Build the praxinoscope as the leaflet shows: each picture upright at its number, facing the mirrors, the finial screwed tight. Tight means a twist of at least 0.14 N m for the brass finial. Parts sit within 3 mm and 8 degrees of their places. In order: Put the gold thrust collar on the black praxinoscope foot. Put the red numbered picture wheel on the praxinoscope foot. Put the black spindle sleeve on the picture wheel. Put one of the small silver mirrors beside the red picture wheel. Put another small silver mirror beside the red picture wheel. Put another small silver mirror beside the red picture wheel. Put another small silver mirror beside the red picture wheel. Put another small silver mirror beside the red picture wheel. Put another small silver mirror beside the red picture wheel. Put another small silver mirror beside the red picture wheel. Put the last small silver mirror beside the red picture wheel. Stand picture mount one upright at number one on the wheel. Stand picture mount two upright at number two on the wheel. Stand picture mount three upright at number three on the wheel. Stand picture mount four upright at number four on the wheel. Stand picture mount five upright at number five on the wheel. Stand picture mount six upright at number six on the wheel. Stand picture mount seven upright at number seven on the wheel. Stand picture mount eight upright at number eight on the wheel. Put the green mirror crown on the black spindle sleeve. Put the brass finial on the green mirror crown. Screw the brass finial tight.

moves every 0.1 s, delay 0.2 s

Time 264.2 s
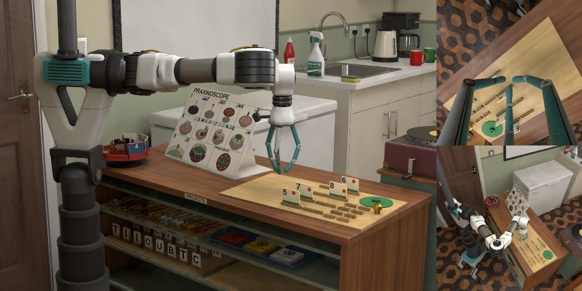C514 R547653771500600500538500592018t500484700i513507699m487508699e517560686

R508519483500513499500
R503521492
R501519497e504505504
R500517499
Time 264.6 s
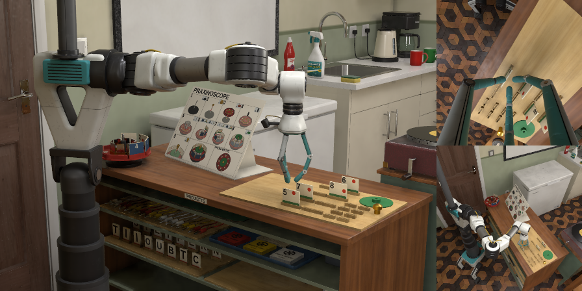C514 R553657760499600500564500577018t500484700i513507699m487508699e512558681

R499514500
R499511500500500500500
R498508500
R499506500
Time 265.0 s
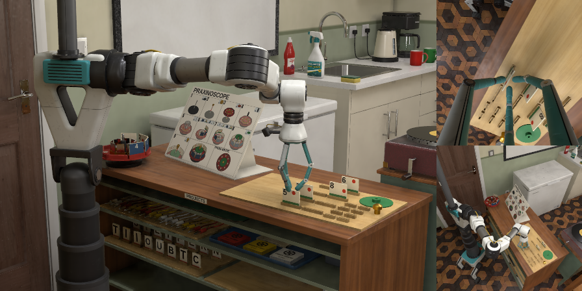C514 R554663759500600500565500576018t500484700i513507699m487508699e513559682

hold
hold
hold
R498499500
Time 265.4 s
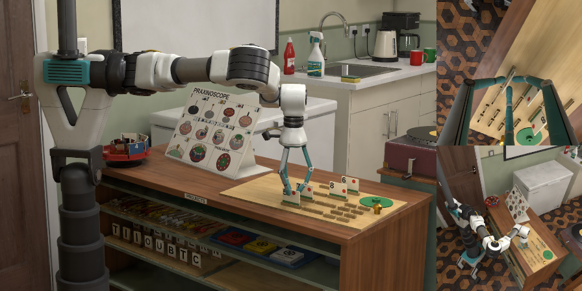C514 R554666759500600500565500576018t500484700i513507699m487508699e514559683

hold
hold
R499499500
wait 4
R499499501
hold
hold
Rt500505500i496498500m504497500
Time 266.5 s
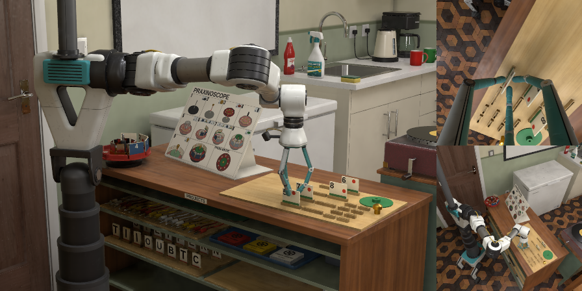C514 R553666760500600500565500576018t500484700i513507699m487508699e514559683

hold
Rt500505500i496498500m504498500
Rt500505500i496498500m504498500
Rt500505500i496498500m504498500
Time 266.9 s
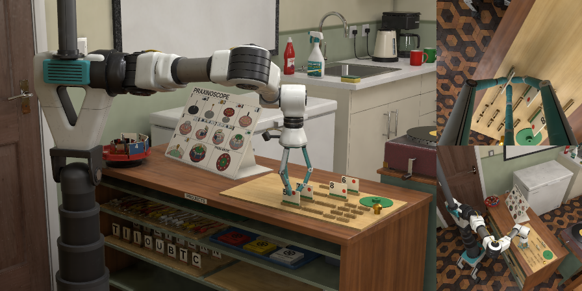C514 R554666760500600500565500576010t500489700i510506699m490505699e514559683

Rt500501500i496497500m504497500
Ri501500500m505497500
Rt500502499i499499499m501499499
Rt500508497i494496497m505496497
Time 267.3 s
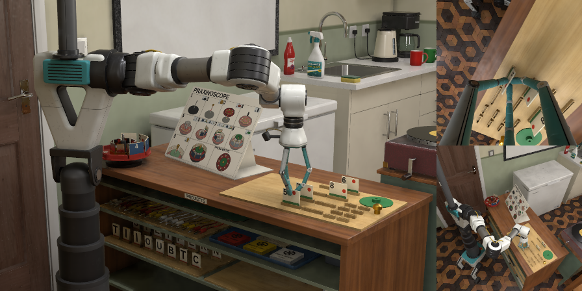C514 R554666760500600500565500576004t500491700i506504700m494504700e514559683

Rt500513496i487492495m510493495
Rt500515494i485490493m514490493
Rt500513495m514490493
R499495500i487490494
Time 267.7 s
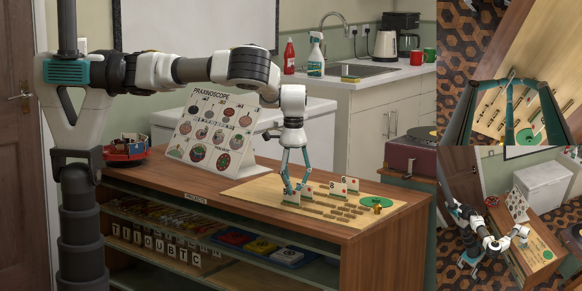C514 R554666760500600500565500576000t500493699i505504699m495504699e514559683

R499489500
R499477500
R499464501e495500494
R497449503500499500500e493499492
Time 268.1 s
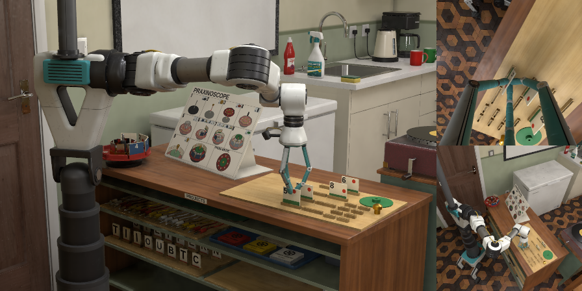C514 R554665760500600500565500576000t500493699i505504699m495504699e514559683

R496435507500497500500e495500494
R488436518500489500500
R478449537500478500500
R468468554499467500500
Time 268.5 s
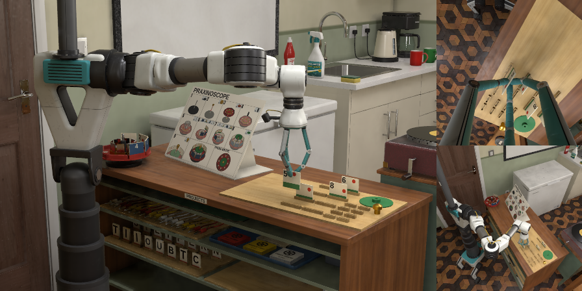C514 R553649761500600500564499577000t500493699i504504699m495504699e511558680

R463483564499461500500i487489494m513489494
R458492567499458500500
R456495567500457501500e534517551
R454496565500457501500e532518554
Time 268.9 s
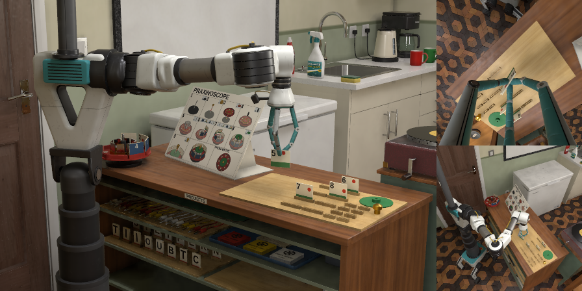C514 R544639777501600500535500594000t500493699i504504699m495504699e517559687

R453497563500457500500e530521559
R451497561500457500500
R449497559501457500500
R448497556501457500500
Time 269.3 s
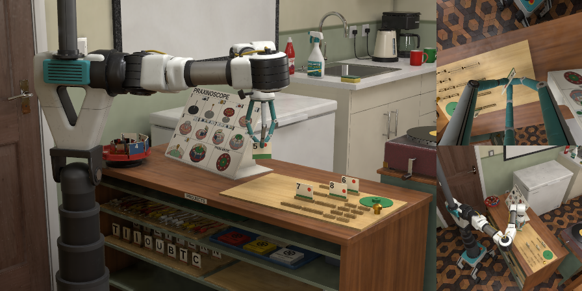C514 R531638798500600500488500599000t500493699i504504699m495504699e528565704

R446497554501457500500
R445497551500457500500
R443497550500457500500
R442497547500457501500i488488493m512488493
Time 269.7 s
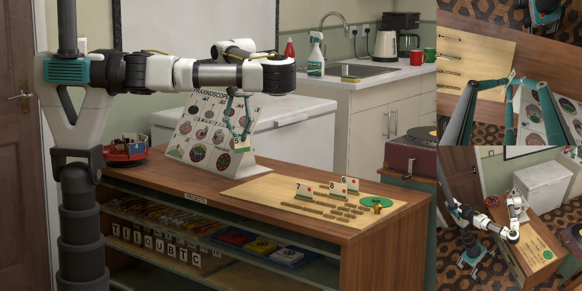C514 R515637816500600500444500583000t500493699i504504699m495504699e536571725

R441497546501457501500
R439497543501457500500
R438497541501456500500
R436497539501456500500e484510570
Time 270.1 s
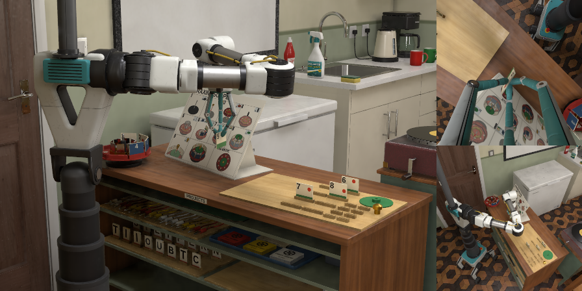C514 R498637832500600500412500548000t500492699i504503699m495503699e538577748

R435497537500457500500
R433497535500457500500
R432497533500457500500
R430498531501457500500
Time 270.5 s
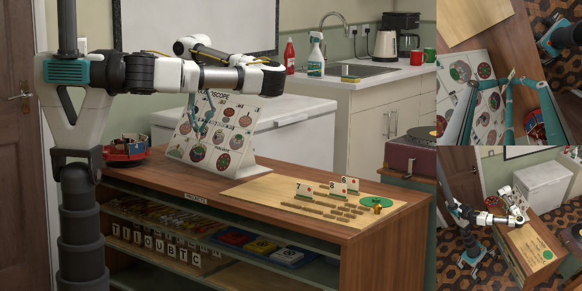C514 R478636845500600500400500503000t500492699i504503699m495503699e534581771

R429498530501457500500e465498561
R428498528501457500500e463489558
R427498526501457500500e461488555
R425498523501457500500i489489494
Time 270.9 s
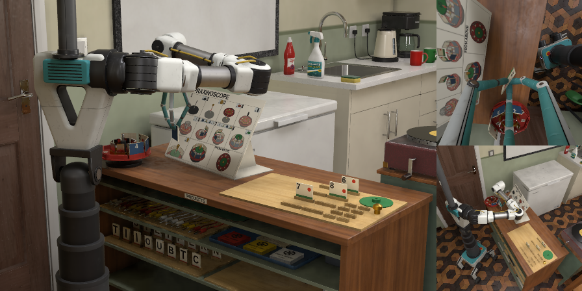C514 R457636856500600500410500457000t500492699i504503699m495503699e524583793

R424498521501457501500
R422498519500457501500
R421497518500457500500e445491546
R425505515501460500500e446486540
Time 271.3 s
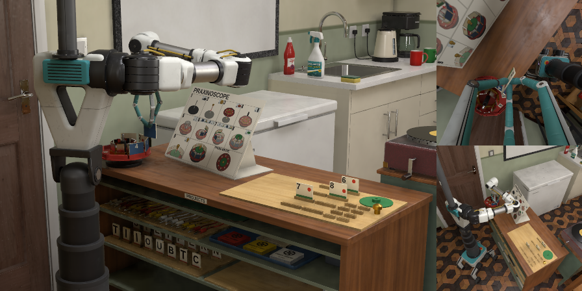C514 R434636864500600500440500420000t500492699i505503699m495503699e510580812

R434517512501464500500e453493531
R451530508501473500500e466506520
R471540504
R486539502501493501500
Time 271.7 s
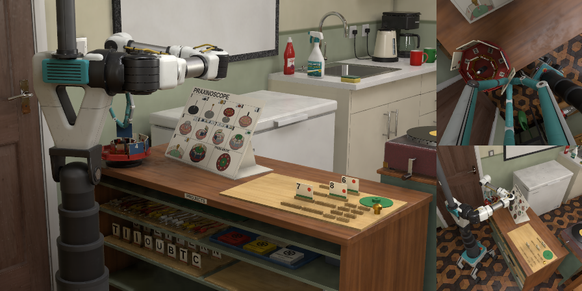C514 R411638870501600500478500402000t500492699i505503699m495503699e493577826

R495530500m511489494
R498519499
R499509499
R499504499
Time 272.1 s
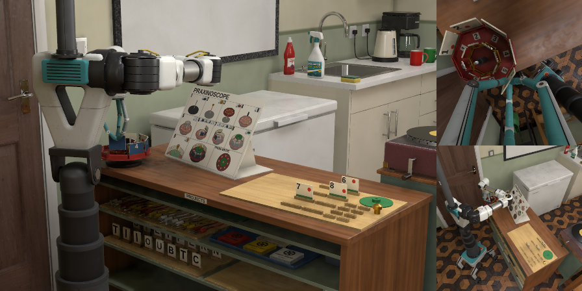C514 R406650871500600500488500401000t500492699i505503699m495503699e488582829

hold
hold
R499500499
hold
hold
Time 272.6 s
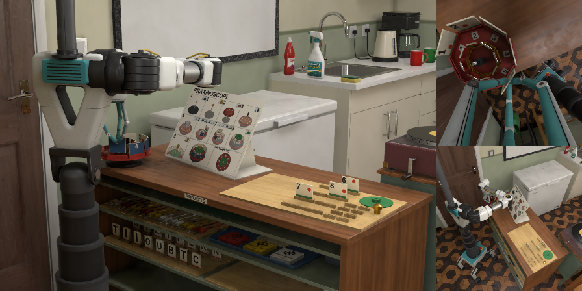C514 R406652871500600501488500401000t500492699i505503699m495503699e488584828

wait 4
R499499498
hold
hold
Rt500514495i490489495m510489495
hold
hold
R499500498500499499500
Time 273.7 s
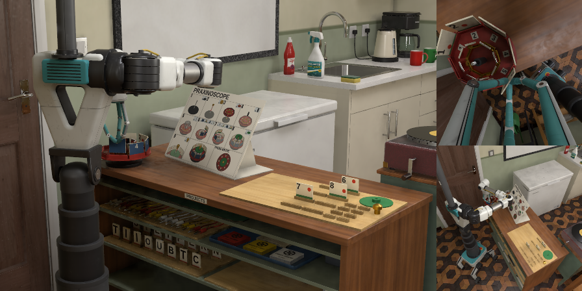C514 R406652870500600501488501401000t500492699i505503699m495503699e488584828

R499502498
R499503498501498499500
R499503498501499499500
R499503499
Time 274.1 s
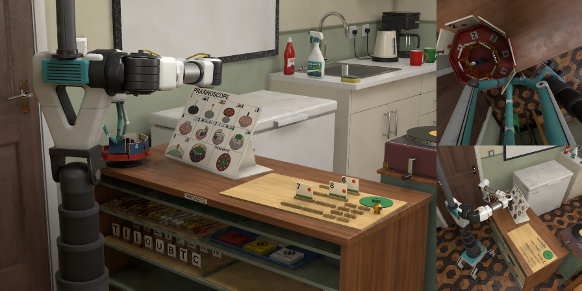C514 R407652870500600500489500401000t500492699i505503699m495503699e488584828

R499504499
R498506499
R498507499
R499508499
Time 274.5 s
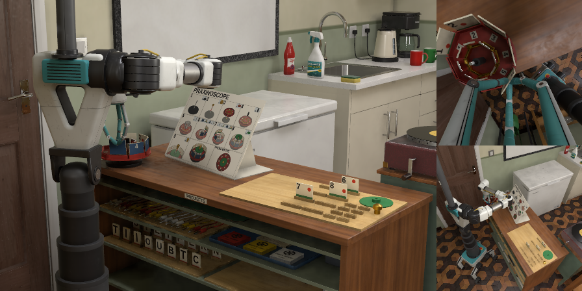C514 R407654870501600501489501401000t500492699i505503699m495503699e488584828

R499508500
R499506500
R499504499
hold
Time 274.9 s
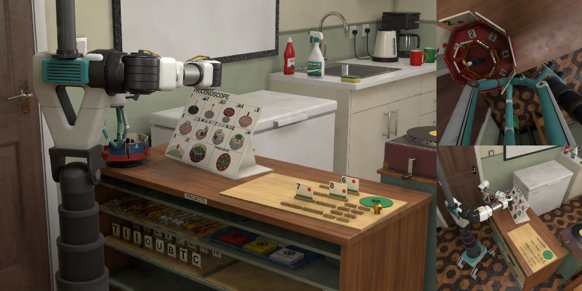C514 R406656870501600501489501401000t500492699i505503699m495503699e488586828

hold
hold
hold
hold
Rt500507498i495494498m505494498
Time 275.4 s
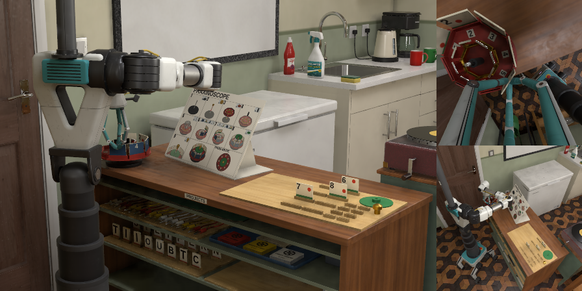C514 R407658870501600501489501401000t500492699i505503699m495503699e488587828

Rt500499500i500500501m500500501
Ri501500500m499500500
Rt500499499i501501499m499501499
Rt500499499i502501499m498501499
Rt500498500i503501500m497501500
Rt500494500i507503500m493503500
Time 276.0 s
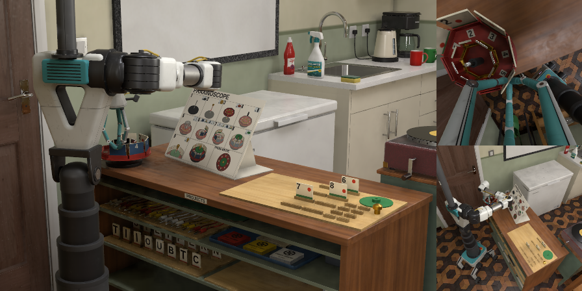C514 R407658870501600501489501401004t500490700i506504699m494504699e488587828

Rt500496500
Rt500498500i504502500
hold
hold
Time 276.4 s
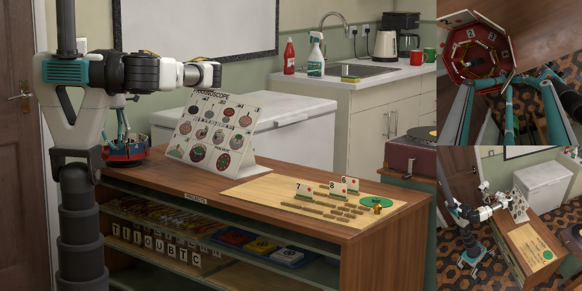C514 R407658870501600501489501401016t500484699i512507699m488507699e488587828

R499499498
R499498498
hold
R499493498
R499486498
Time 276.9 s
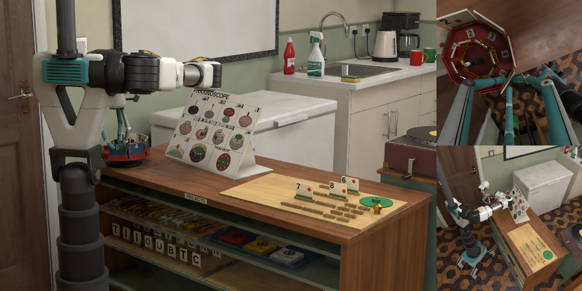C514 R407657870501600501489501401018t500485699i513507699m487507699e488587828

R502474498499502500500
R507462496499505501500
R522461491499513501500
R543472483499523501500
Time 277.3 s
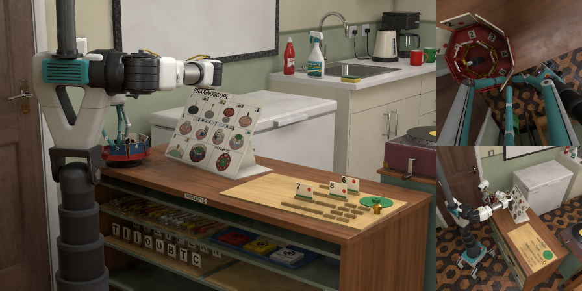C514 R407653869501600501488501401018t500485699i513507699m487507699e488585828

R562485475499533500500e556493462
R573495471499539500500e562497452
R576499470500542500500e562497445
R577501469500542500500
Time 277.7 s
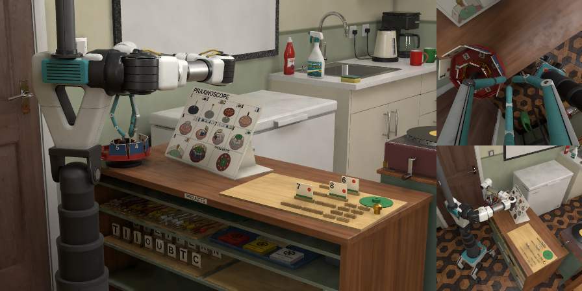C514 R420645864500600500464500407018t500485699i513507699m487507699e498581822

R577501469499542499500
R577501469499542499500
R577501469499543499500
R576502469499543500500
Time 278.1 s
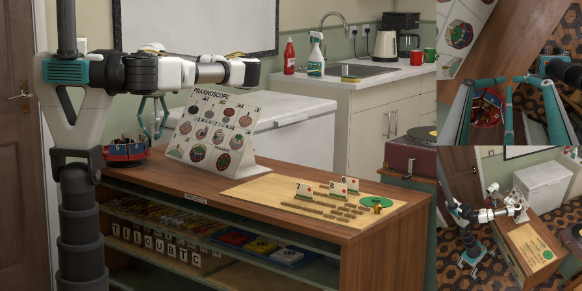C514 R445645854499600501426500432018t500485699i513507699m487507699e518580803

R577502469499542500500
R577502469499542499500
R577502469500542499500
R577502469500543499500
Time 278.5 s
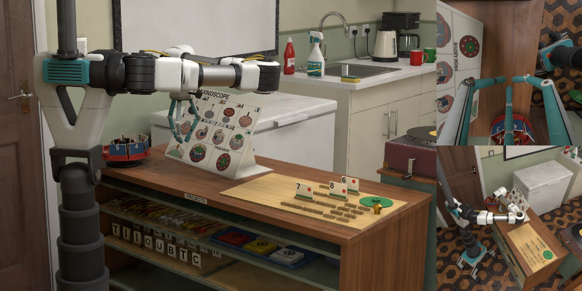C514 R470646844499600500404499473018t500485699i513507699m487507699e531580780

R577502469500542499500
R577502469499542499500
R577502469499542499500
R577502469500542499500
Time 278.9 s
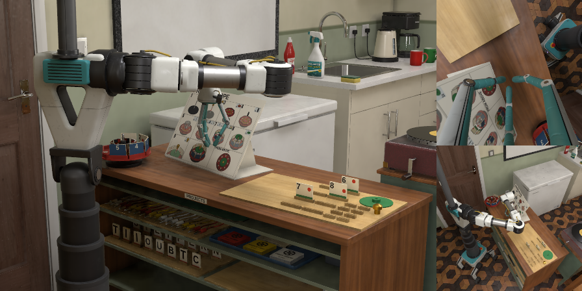C514 R494647834500600500402499519018t500485699i513507699m487507699e537578756

R577503469500543499500
R577502469500543499500
R577502469500543500500
R578503469500542499500
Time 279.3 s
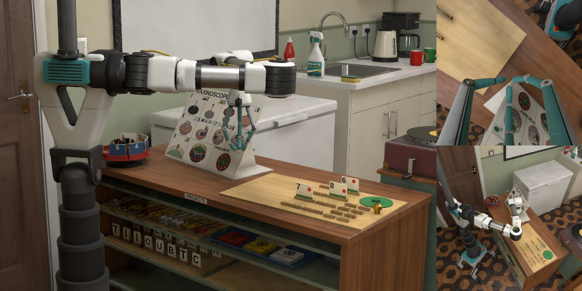C514 R519648824500600500421500561018t500485699i513507699m487507699e537575736

R578503469500542499500
R577503469500542499500
R577503469500542499500
R577503469500542499500e498500487
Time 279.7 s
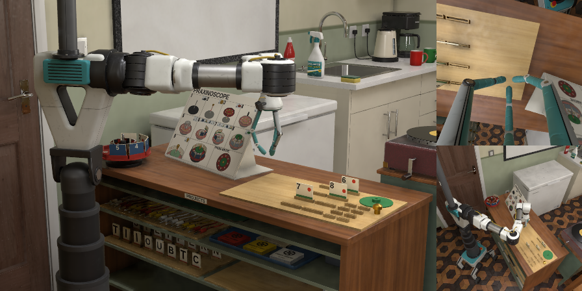C514 R544650814499600500457500590018t500485699i513507699m487507699e535572724

R577504469500542499500
R577504469500542499500
R577504469500543499500
R577504469500543499500
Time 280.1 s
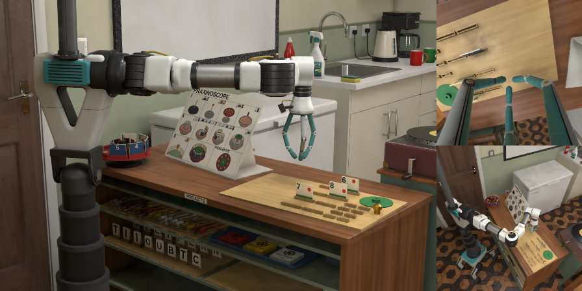C514 R568651804499600500502500600018t500485699i513507699m487507699e534571719

R573505471500541499500
R567506473500537499500
R553510478500529499500
R535515485500520498500
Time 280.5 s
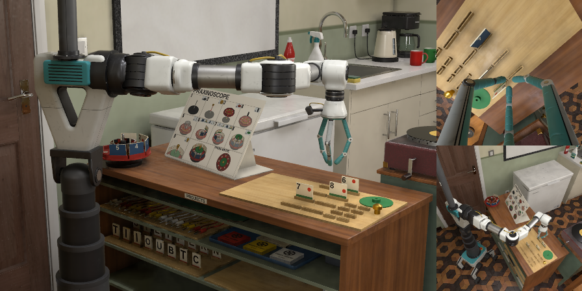C514 R593653795499600500546500589018t500485699i513507699m487507699e535572721

R519518491499511498500
R508519495
R502518497500502499500
R499516499
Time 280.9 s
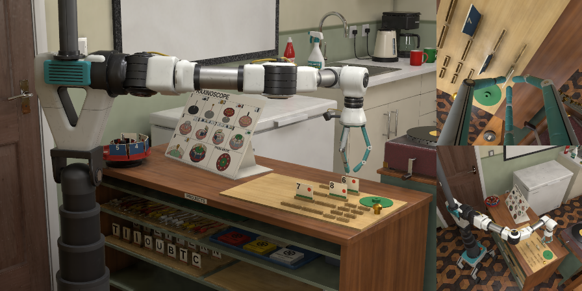C514 R604658790499600500565501576018t500485699i513507699m487507699e536574727

R498514499
R498511500
R498508500
R498505500
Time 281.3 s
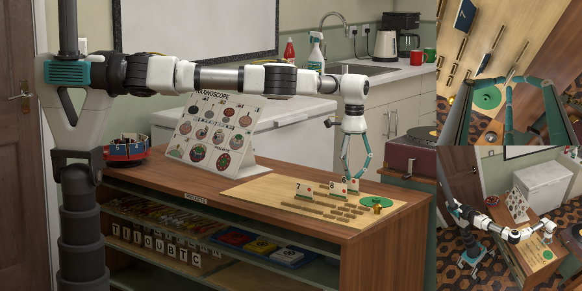C514 R605664790500600500565500576018t500485699i513507699m487507699e536575728

hold
hold
R498499499
hold
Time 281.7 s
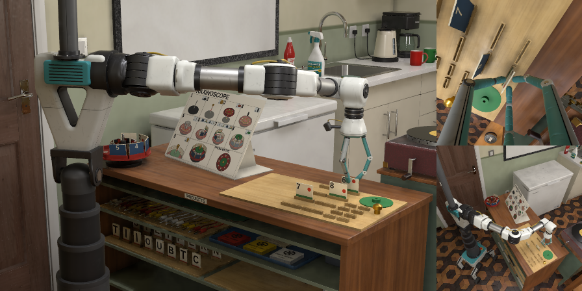C514 R605666790500600500565500576018t500485699i513507699m487507699e536575728

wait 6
Rt500504500i497498500m504498500
hold
Rt500505500i497498500
Rt500504500i497499500m504498500
Rt500504500i497499500
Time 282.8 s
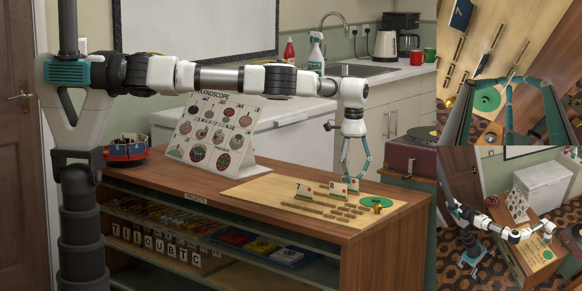C514 R605666790500600500565500576012t500488699i511506699m490506699e536575728

Rt500501500i497498500m504498500
Rt500499500i497498500m504497500
Ri501500500m504497500
Rt500501500i501500500m501499500
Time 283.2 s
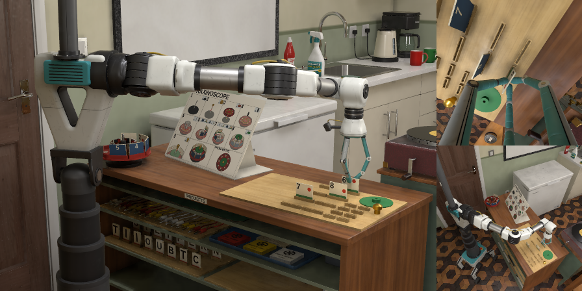C514 R605666790500600500565500576005t500491700i508505699m493505700e536575728

Rt500507498i495497498m505496497
Rt500511496i488493495m511493494
Rt500513495i485491494m515491493
R498494499i486492494m514491493
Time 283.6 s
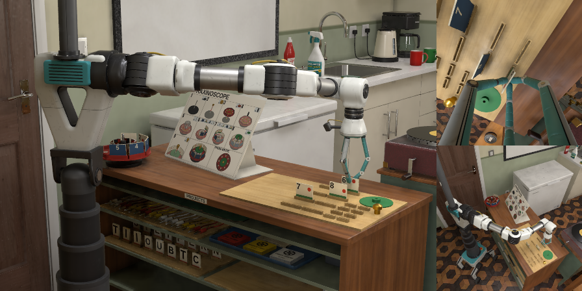C514 R605666790500600500565500576003t500491700i507504699m495503700e536575728

R498488499
R498476499
R498462500
R495447501500499500500
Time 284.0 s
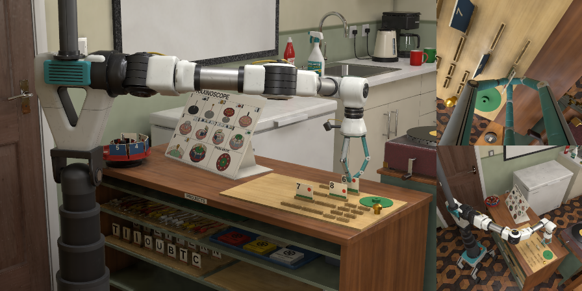C514 R605665790500600500565500576000t500492699i505503698m496503699e536575728

R490433503500497500500
R476435508500491500500
R455449516500483500500
R436469524499475500500
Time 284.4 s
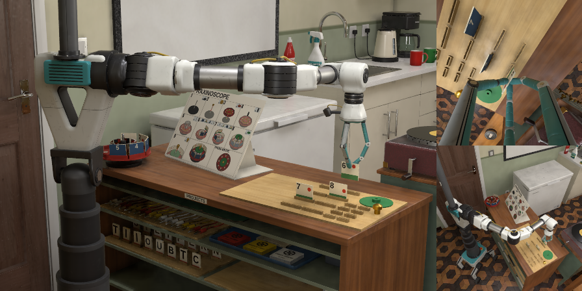C514 R604651790500600500565500576000t500492699i505503698m496503699e536573726

R424484528499471500500
R419492530499469501500
R418495530500468501500
R417496531500468501500
